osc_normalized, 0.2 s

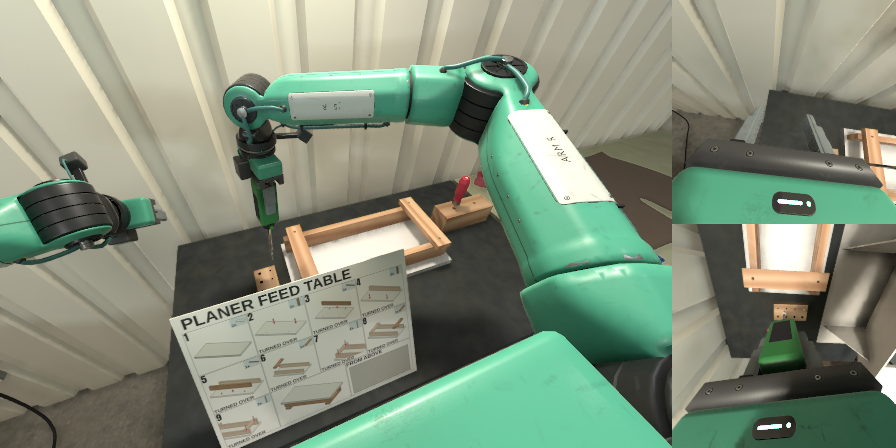R 599 -38 293, -1 7 -100, -97 -23 -1, 42. L 644 212 282, 72 0 -70, -1 -100 -1, 60. Base. Head -20 45. Camera 133 -28 664, 66 -25 -70, -35 -94 0

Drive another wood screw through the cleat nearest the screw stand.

[0.198, -0.131, 0.131, 0.026, 0.034, -0.003, 0.42, 0.000, 0.000, 0.000, 0.000, 0.000, 0.000, -0.09, 0.000, 0.000, 0.000, 0.000, 0.000]
